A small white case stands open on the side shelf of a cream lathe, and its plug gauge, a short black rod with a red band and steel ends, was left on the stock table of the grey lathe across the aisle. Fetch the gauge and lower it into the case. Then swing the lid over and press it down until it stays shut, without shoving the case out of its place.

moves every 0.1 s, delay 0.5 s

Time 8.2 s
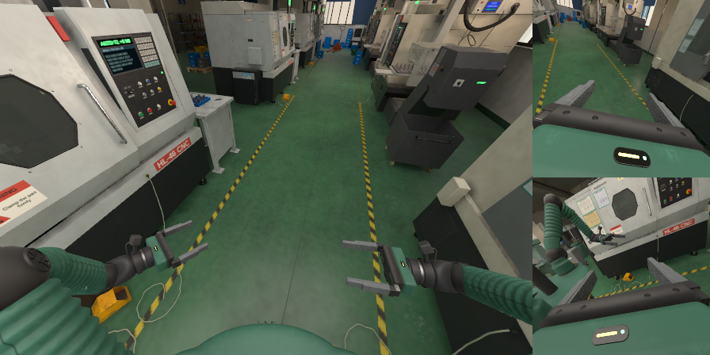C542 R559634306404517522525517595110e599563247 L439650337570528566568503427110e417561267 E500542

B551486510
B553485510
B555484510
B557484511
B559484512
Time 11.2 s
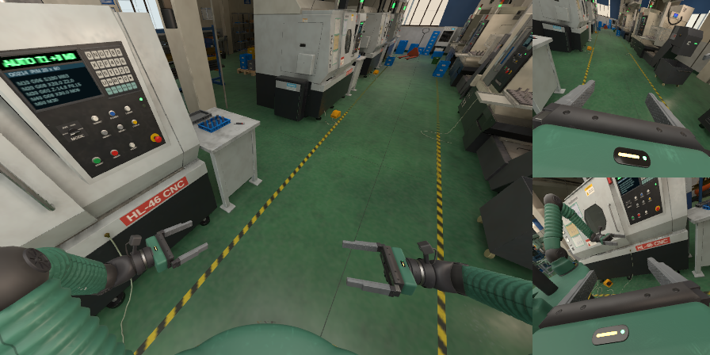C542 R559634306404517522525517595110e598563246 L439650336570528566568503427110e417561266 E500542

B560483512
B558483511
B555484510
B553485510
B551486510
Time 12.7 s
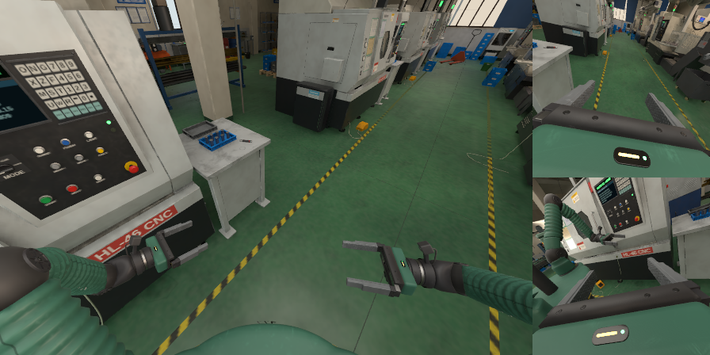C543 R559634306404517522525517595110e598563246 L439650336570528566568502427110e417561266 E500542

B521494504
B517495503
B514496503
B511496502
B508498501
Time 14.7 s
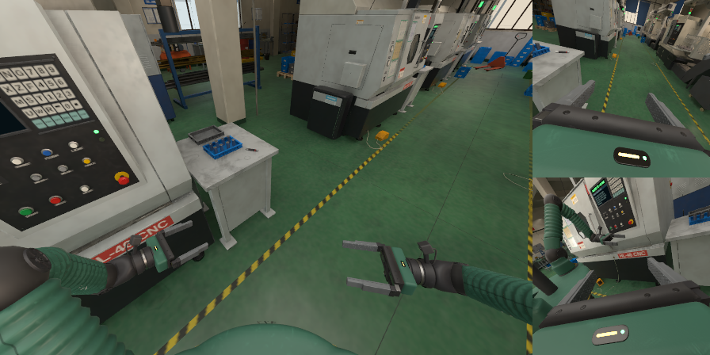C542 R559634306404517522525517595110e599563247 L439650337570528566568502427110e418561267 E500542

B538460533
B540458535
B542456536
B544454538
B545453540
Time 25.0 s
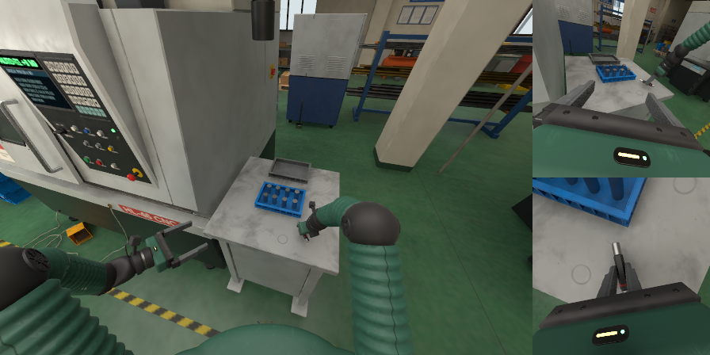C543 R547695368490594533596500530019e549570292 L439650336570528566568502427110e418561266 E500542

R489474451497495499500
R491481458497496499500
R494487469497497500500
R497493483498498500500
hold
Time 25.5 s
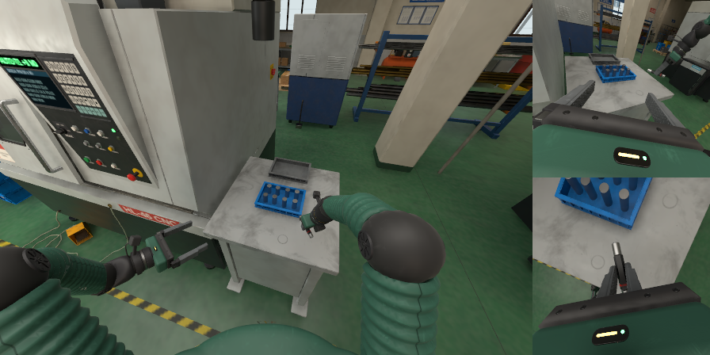C543 R544672356489594531594500533019e547555273 L439650336570528566568502427110e418561266 E500542

hold
hold
hold
B501503503
B503508508
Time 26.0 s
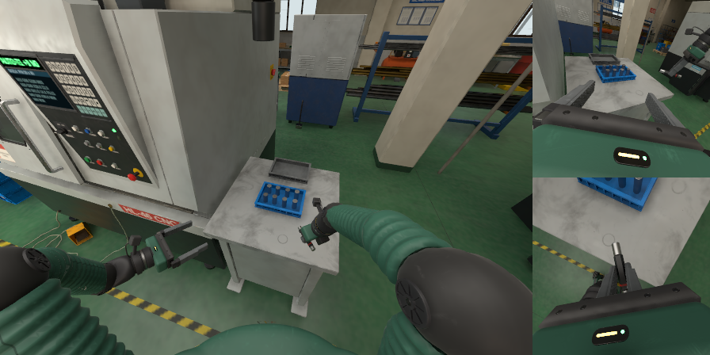C542 R541665340489595528592500538019e547550261 L439650336570528566568502427110e418561267 E500542

B504513513
B505518519
B507524524
B509529529
B510534535
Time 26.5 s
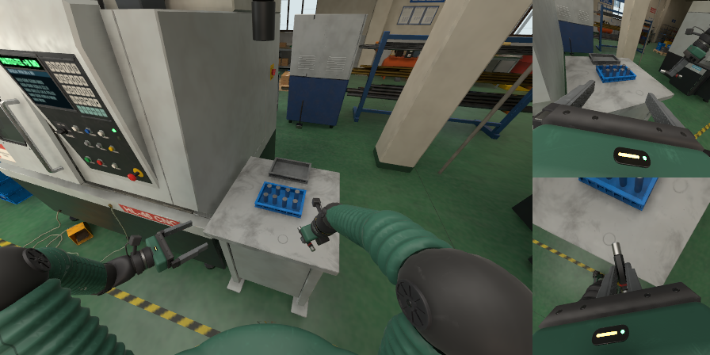C542 R540665340488595527592500538019e545550262 L439650336570528566568503427110e416561267 E500542

B511538540
B513542544
B514547548
B514551552
B515554555
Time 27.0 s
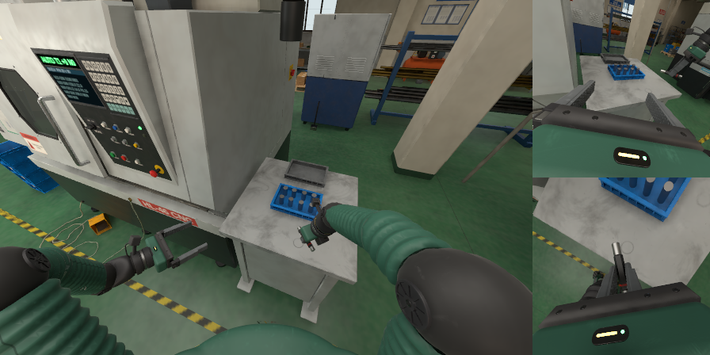C542 R540665340488596527592500538019e543550263 L438650336570529566568503427110e413561266 E500542

B516558559
B516561562
B516563564
B517565567
B518567568
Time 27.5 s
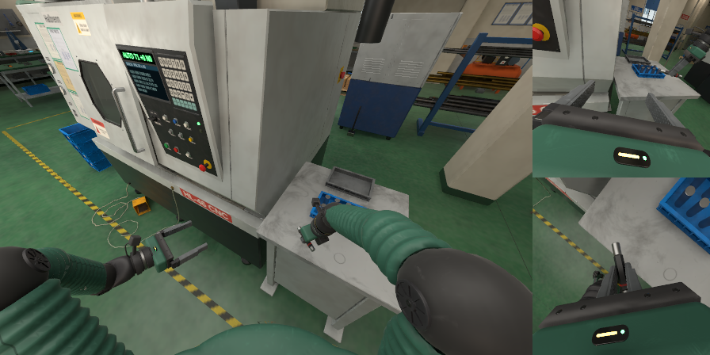C543 R540665340488596527592500538019e542550263 L438650336570529566568503427110e412561265 E500542

B518568569
B518569571
B518570571
B518570571
B518569570
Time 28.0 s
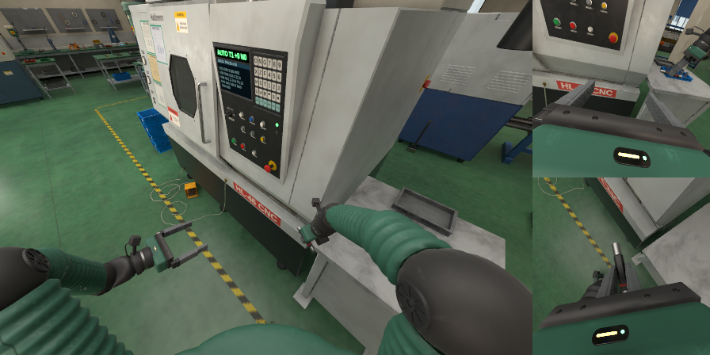C543 R540665340489596527592500538019e541550263 L439650336570528566568503427110e412561265 E500542

B518568569
B517567568
B517565566
B517562564
B516560562
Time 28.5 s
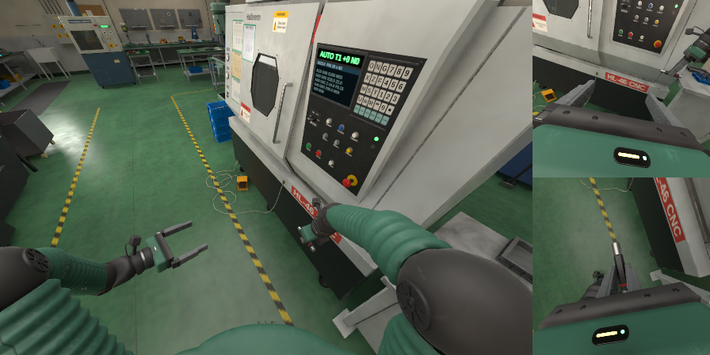C543 R540665340489596527592500538019e542550263 L439650336570528566568502427110e412561264 E500542

B515557559
B515554555
B514550551
B513546547
B512542543
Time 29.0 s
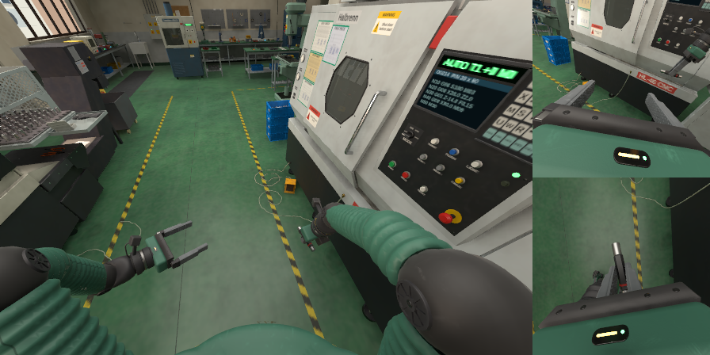C543 R541665340489596527592500538019e544550262 L439650336570528566568502427110e414561265 E500542

B511538539
B510533534
B508528529
B507523523
B505517518
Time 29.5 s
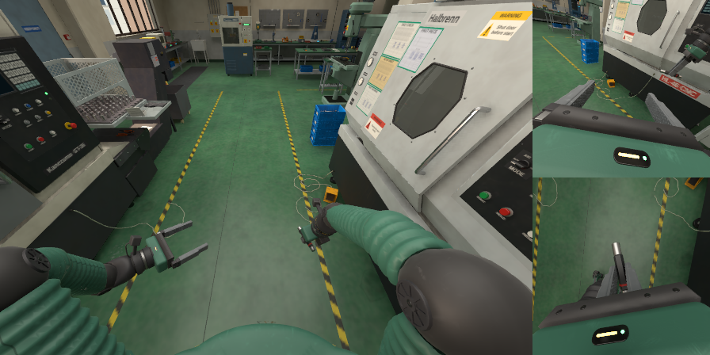C543 R541665340489596527592500538019e549550261 L440650336570528566568502427110e419561266 E500542

B504512513
B502507507
hold
hold
hold
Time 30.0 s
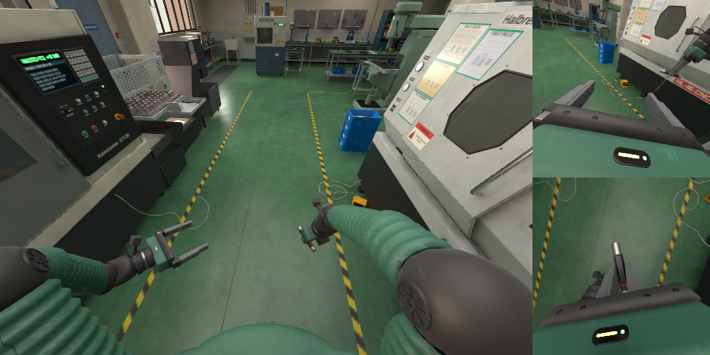C543 R542665340489596527592500538019e548550261 L440650336570528566568502427110e419561266 E500542

B501500500
B504500501
B508499502
B512498503
B515497504
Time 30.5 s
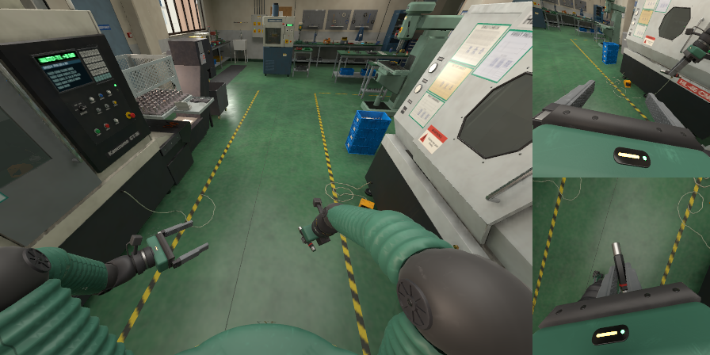C542 R541665340489596527592500538019e548550261 L440650336570528566568502427110e419561266 E500542

B518496504
B522496505
B525496506
B528495507
B532495507
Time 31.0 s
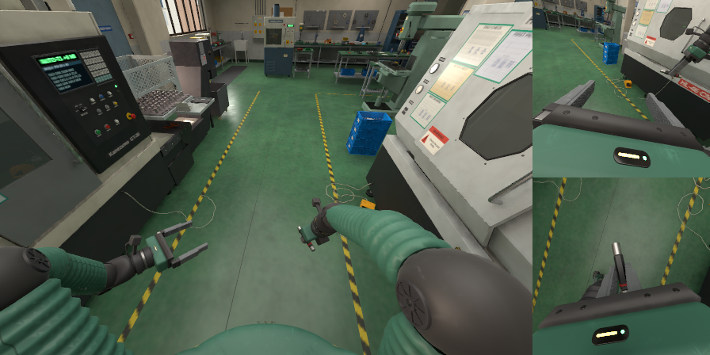C542 R541665340489596527592500538019e548550263 L439650337570528566568502427110e418561268 E500542

B535494508
B538493509
B541493510
B544493510
B546492511
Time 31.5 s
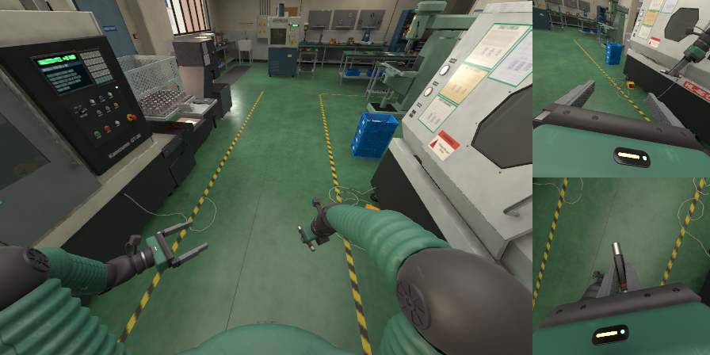C542 R541665340489596527592500538019e548550264 L439650337570528566568502427110e418561269 E500542

B549492512
B552492512
B554491513
B557491514
B559490514
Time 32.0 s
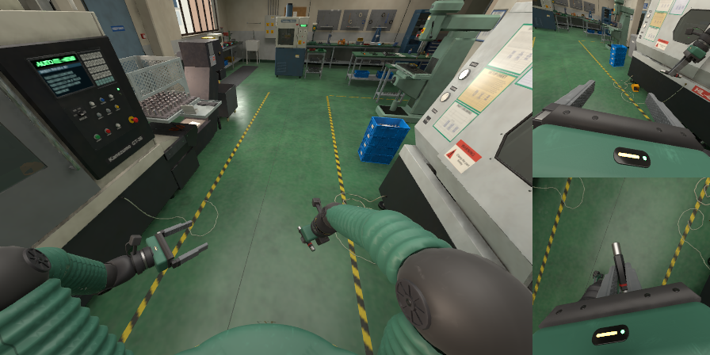C542 R541665340489596527592500538019e548550264 L439650337570528566568502427110e418561269 E500542

B561490514
B563490515
B564490515
B566489515
B568489516
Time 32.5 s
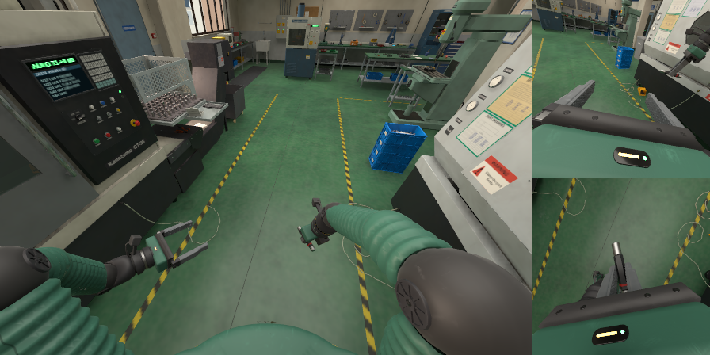C542 R541665340489596527592500538019e548550265 L439650337570528566568502427110e418561270 E500542

B569489516
B569489516
B570489517
B572488517
B573488517
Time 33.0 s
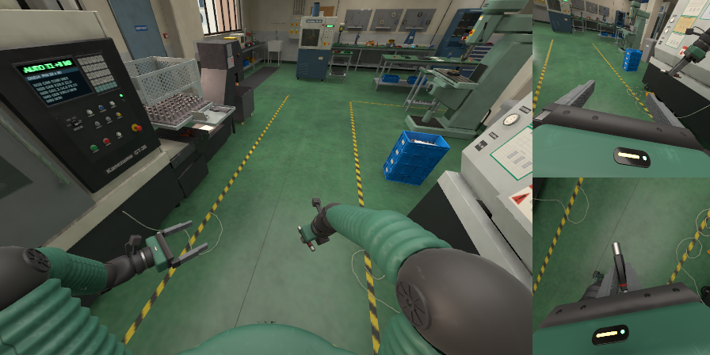C542 R541665340489596527592500538019e548550266 L439650336570528566568502427110e418561270 E500542

B573488518
B573489518
B573489517
B573488517
B573488517
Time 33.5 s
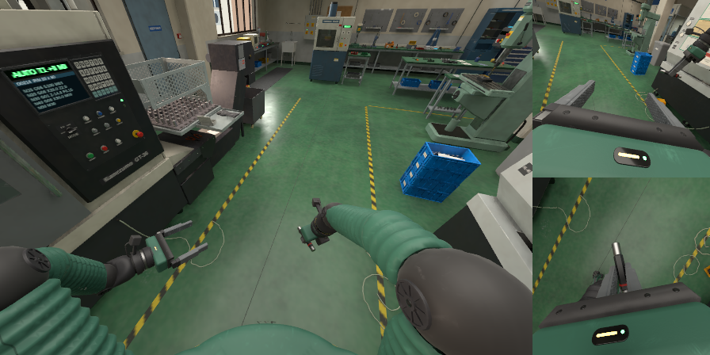C542 R541665340489596527592500538019e548550266 L439650336570528566568502427110e418561270 E500542

B572488517
B572488517
B571489517
B570489517
B569489516
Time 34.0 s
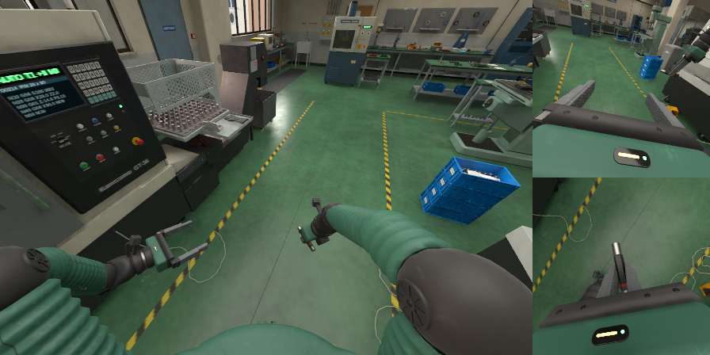C542 R541665340489596527592500538019e548550265 L439650336570528566568502427110e418561270 E500542

B568489516
B567489516
B565489515
B563490515
B561490515
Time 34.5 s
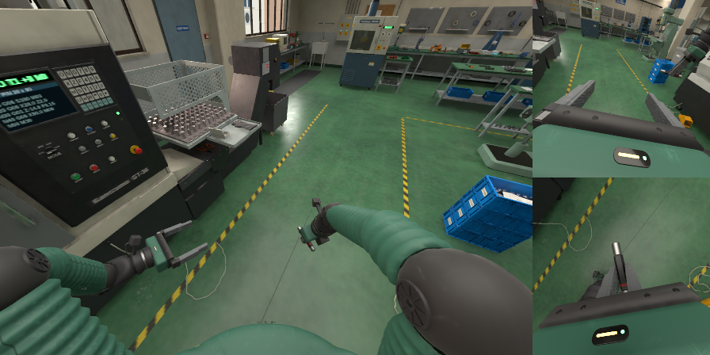C543 R541665340489596527592500538019e547550265 L439650336570528566568502427110e418561269 E500542

B560490514
B558491513
B555492513
B552491513
B550491512
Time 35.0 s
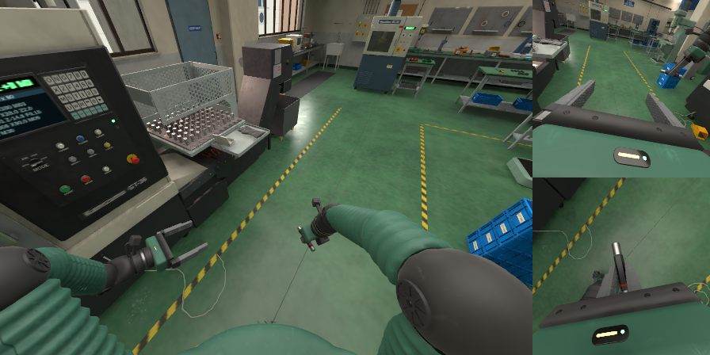C543 R540665340489596527592500538019e547550264 L439650336570528566568502427110e418561269 E500542

B547492511
B544493510
B542493510
B539494509
B536494509
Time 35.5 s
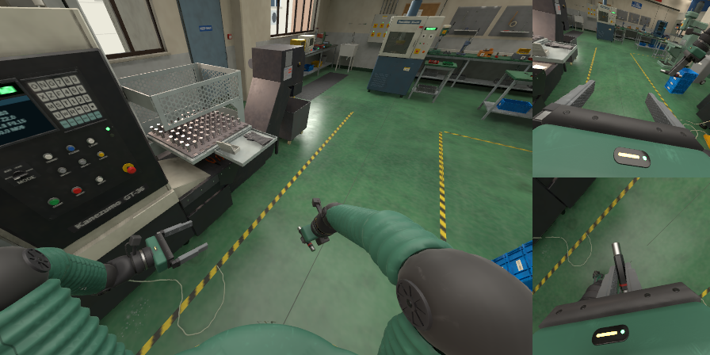C543 R541665340489596527592500538019e548550263 L439650336570528566568502427110e418561268 E500542

B533494508
B529495507
B526496506
B523496505
B520497505
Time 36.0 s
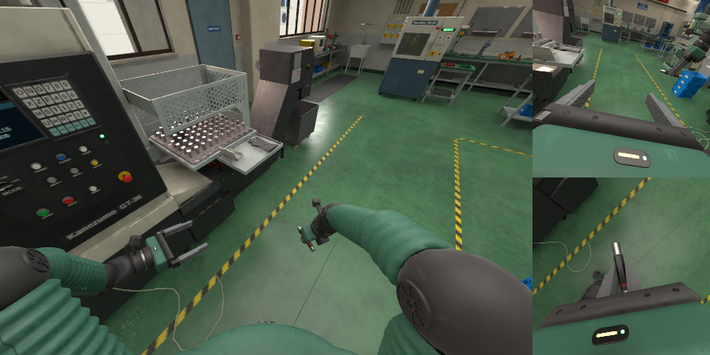C543 R541665340489596527592500538019e547550263 L439650336570528566568502427110e418561267 E500542

B516497504
B512498503
B509498502
B506499501
hold
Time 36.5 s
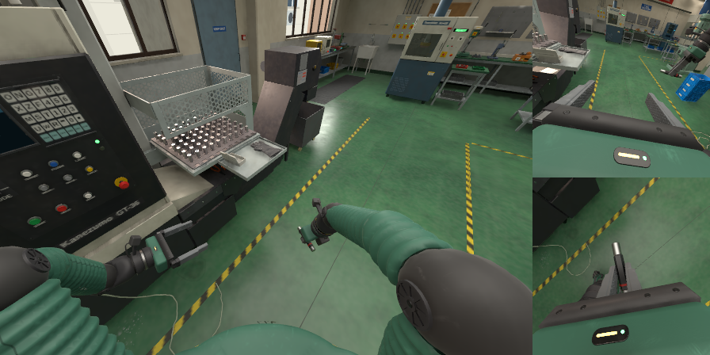C543 R541665340489596527592500538019e547550262 L439650336570528566568502427110e418561267 E500542

B503498503
B508494508
B513491513
B518487518
B524483523
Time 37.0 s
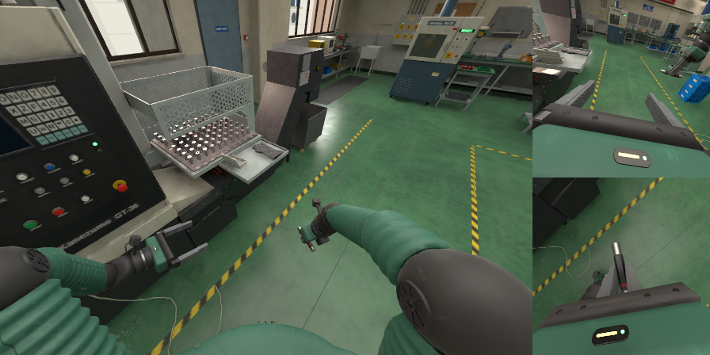C543 R541665340489596527592500538019e547550260 L439650336570528566568502427110e417561266 E500542

B530480528
B535477532
B540474536
B544472541
B547470544
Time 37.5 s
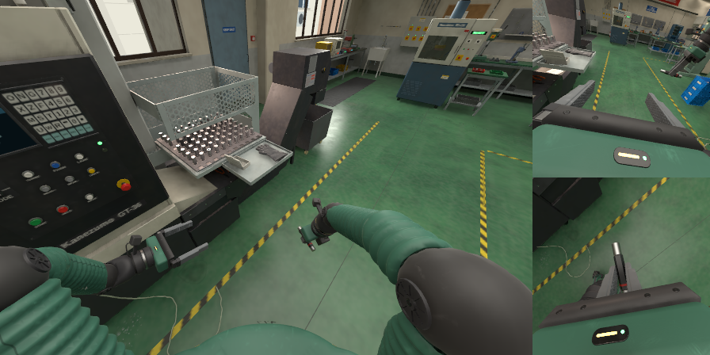C542 R541665340489596527592500538019e549550264 L440650337570528566568502427110e420561268 E500542

B550468547
B554466550
B556465552
B558464553
B559463554
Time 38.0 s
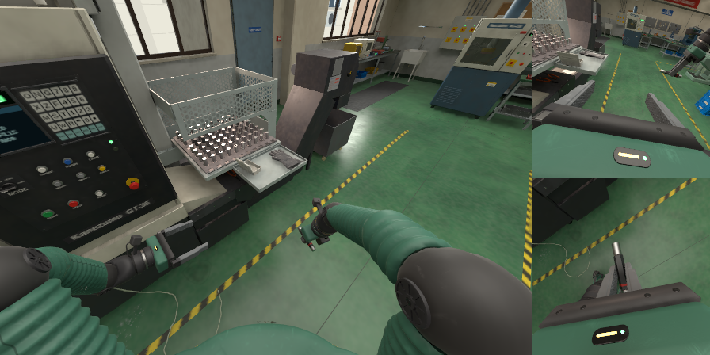C542 R541665340489596527592500538019e549550265 L439650337570528566568502427110e419561268 E500542

B559462555
B559462555
B559463555
B558464554
B556465552
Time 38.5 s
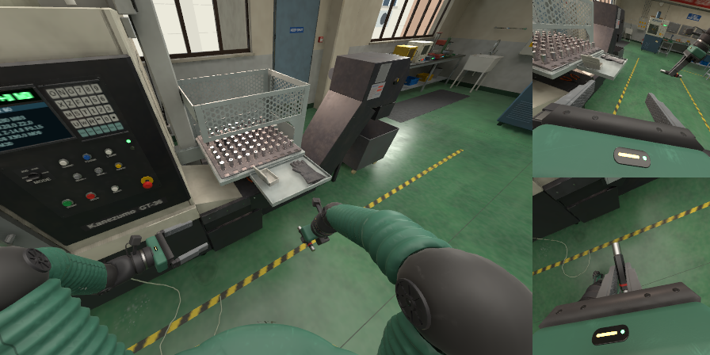C542 R541665340489596527592500538019e548550266 L439650336570528566568502427110e419561268 E500542

B554466550
B552467547
B548469544
B544472541
B540474537
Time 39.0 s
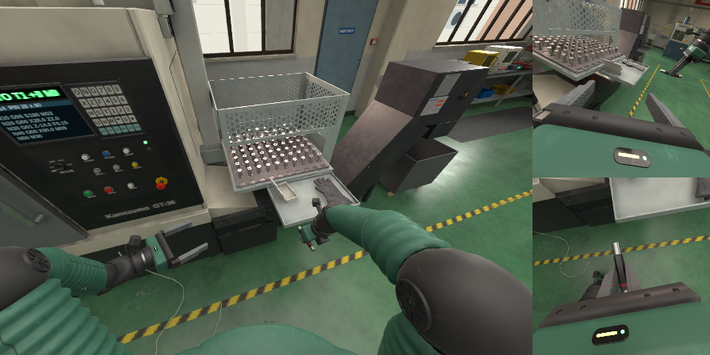C542 R540665340489596527592500538019e548550265 L439650336570528566568503427110e418561268 E500542

B535477533
B530480529
B525483524
B520486519
B515490514
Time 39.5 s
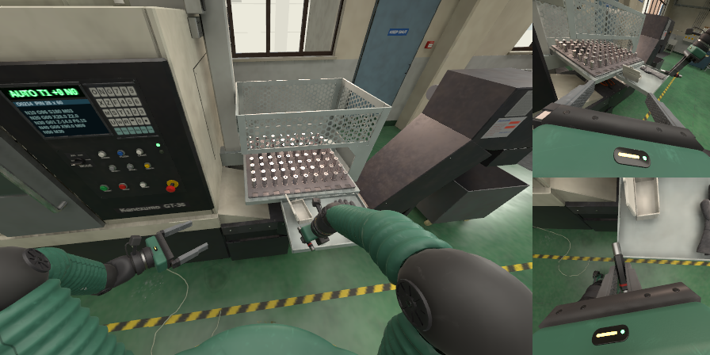C543 R540665340489596527592500538019e547550263 L439650336570529566568503427110e417561267 E500542

B509494508
hold
hold
hold
hold
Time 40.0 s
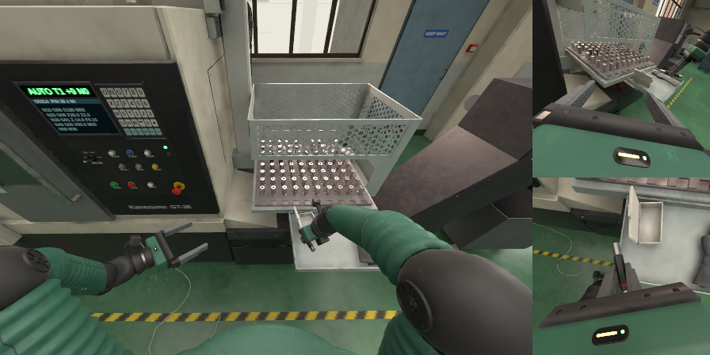C543 R540665340489596527592500538019e547550261 L439650336570528566568502427110e417561266 E500542

hold
hold
hold
hold
hold
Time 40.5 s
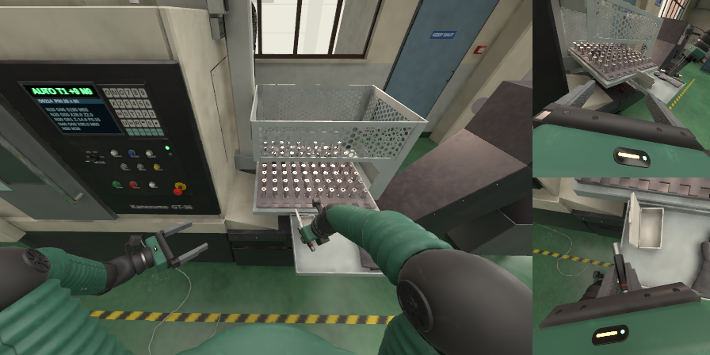C542 R541665340489595527592500538019e547550261 L439650336570528566568503427110e418561267 E500542

hold
hold
R508500507500502500500
R516503516501504500500
R524505527502506501500
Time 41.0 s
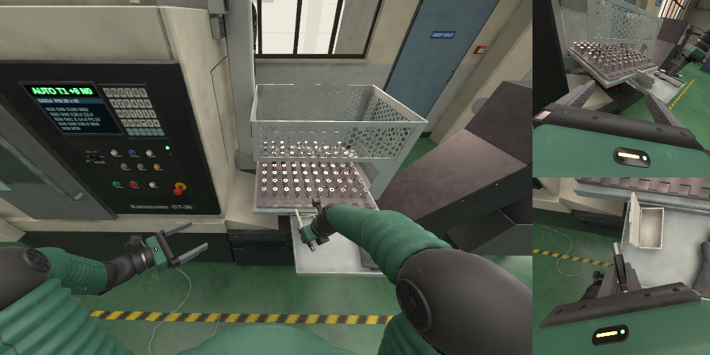C542 R541665340489596527592500538019e547550261 L439650336570528566568502427110e418561266 E500542

R530507535502507501500
R533508539502508500500
R532510538503509500500
R527516534503509500500
R520521529503508500500
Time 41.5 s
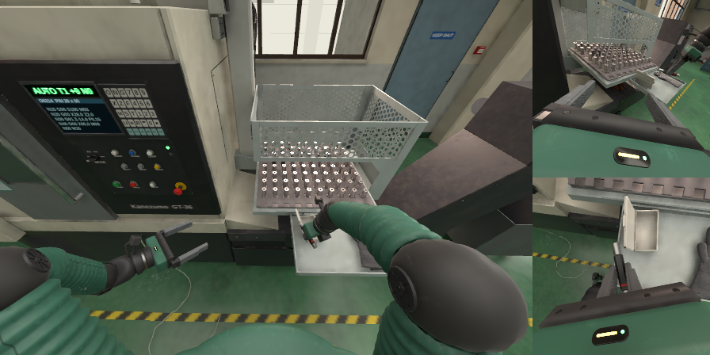C542 R546667347490595529594500533019e548552267 L439650336570528566568502427110e418561267 E500542

R511523521502506500500
R503520513502505500500
R499513506
R499506501501501500500
R500501500
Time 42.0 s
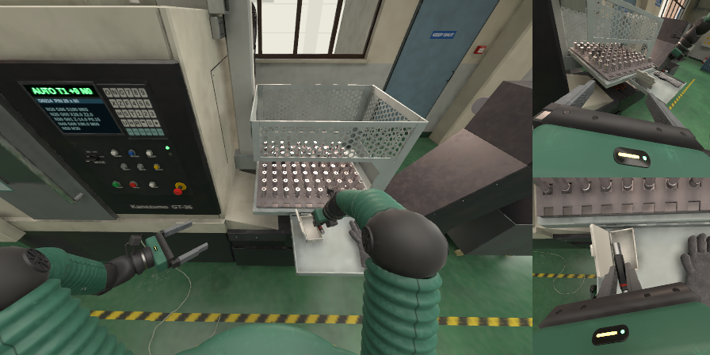C543 R560675366494595532598500519019e550562284 L439650336570528566568502427110e418561266 E500542

hold
hold
hold
R500506502
R499515506
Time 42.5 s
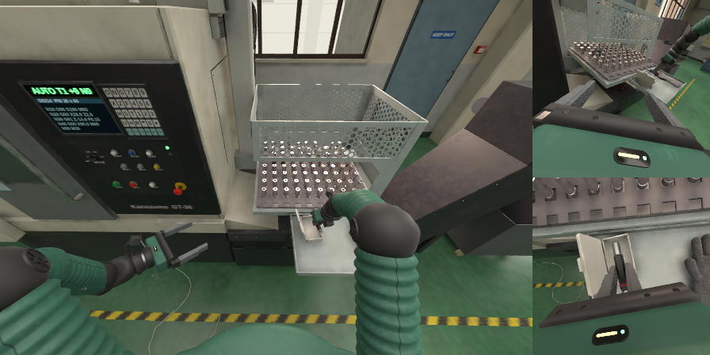C543 R561682370495594534599500515019e550567290 L439650336570528566568502427110e418561266 E500542

R498525511
R498531513501501500500
R498533510
R499530505
R500524501
R501519499
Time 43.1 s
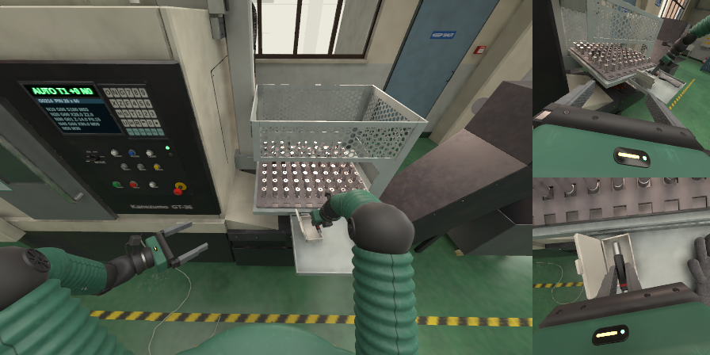C542 R560687372495594533599500515019e550571295 L439650336570528566568502427110e418561266 E500542

R501512499
R500507499500500500510
R501502499500500500507
hold
hold
